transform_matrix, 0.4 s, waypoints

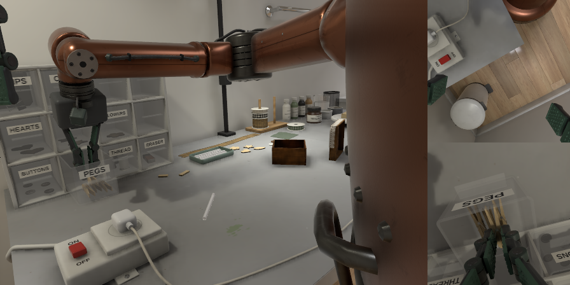R 662 -473 63, 19 -19 -96, 71 71 0, 10. L 507 -62 253, 0 0 -100, 0 100 0, 138. Camera 281 95 275, 14 -95 -26, -99 -13 -7
right matrix: -0.680 0.708 0.193 0.662 0.680 0.707 -0.195 -0.473 -0.274 -0.001 -0.962 0.063; gripper: 0.010
left matrix: -1.000 -0.001 -0.002 0.507 -0.001 1.000 0.001 -0.062 0.002 0.001 -1.000 0.253; gripper: 0.138

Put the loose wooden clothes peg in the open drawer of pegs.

right matrix: -0.675 0.712 0.192 0.662 0.684 0.702 -0.200 -0.473 -0.278 -0.004 -0.961 0.047; gripper: 0.025
left matrix: -1.000 -0.002 -0.001 0.507 -0.002 1.000 0.000 -0.061 0.001 0.000 -1.000 0.253
